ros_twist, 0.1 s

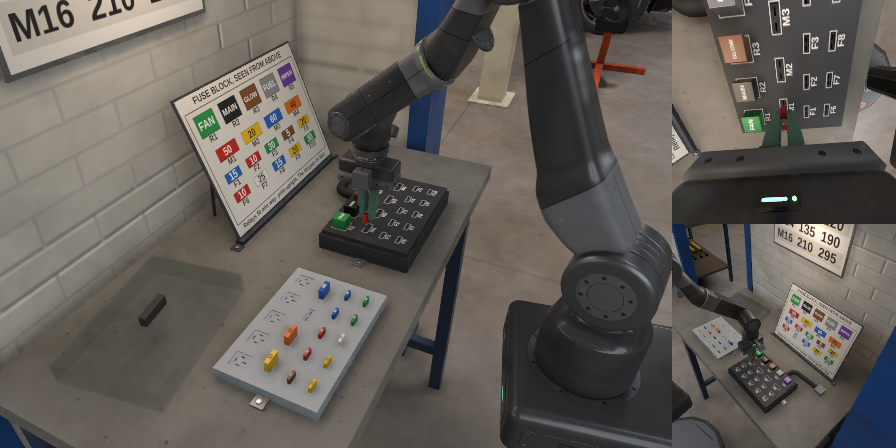R 459 -227 65, 0 0 -100, -98 18 0, 8. Base. Camera 279 631 653, 23 -79 -58, -96 -27 -1

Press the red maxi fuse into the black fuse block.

twist: {linear: {x: 0.000, y: -0.005, z: -0.011}, angular: {x: 0.00, y: 0.00, z: 0.00}}
gripper: {position: 0.000}
cmd_vel: {linear: {x: 0.000, y: 0.000}, angular: {z: 0.00}}
